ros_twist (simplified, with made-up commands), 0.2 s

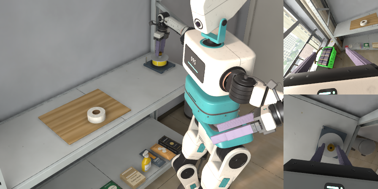R 16 -793 851, 6 -8 -100, -78 -63 0, 50. L 274 472 1226, 79 -36 -50, -57 -73 -39, 128. Base. Camera 727 1168 1904, -24 -80 -56, -96 29 0

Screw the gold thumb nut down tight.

right_twist: {linear: {x: 0.001, y: 0.003, z: -0.002}, angular: {x: 0.27, y: 0.23, z: 0.07}}
right_gripper: {position: 0.050}
left_twist: {linear: {x: 0.000, y: 0.000, z: 0.000}, angular: {x: 0.00, y: 0.00, z: 0.00}}
left_gripper: {position: 0.128}
cmd_vel: {linear: {x: 0.000, y: 0.000}, angular: {z: 0.00}}
